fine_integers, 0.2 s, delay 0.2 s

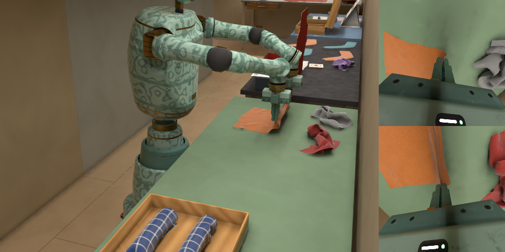R 559 -131 871, 0 0 -100, 100 0 0, 2. L 575 140 865, -1 -1 -100, 100 -3 -1, 3. Base. Camera 803 -1813 1512, -32 87 -38, 94 35 0
55940,-13119,87149,22175,22242,-13,210,57472,13958,86485,22525,21898,-135,339,0,0,0

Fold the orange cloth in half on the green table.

59271,-13187,84981,22151,22207,29,0,60254,13881,84615,22496,21878,-50,116,-4,-1,-1
